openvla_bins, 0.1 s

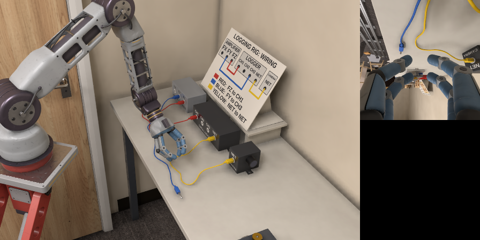R -15 128 1560, 47 88 -4, 76 -39 52, 25, tips 19 -21 147, 18 21 147, -18 20 147, -18 -20 147. Base. Camera 1098, 0 -82 -57

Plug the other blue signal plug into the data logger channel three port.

129 140 115 131 136 136 51 128 128 128 128 128 128 128 128 128 128 128 128 128 128 128
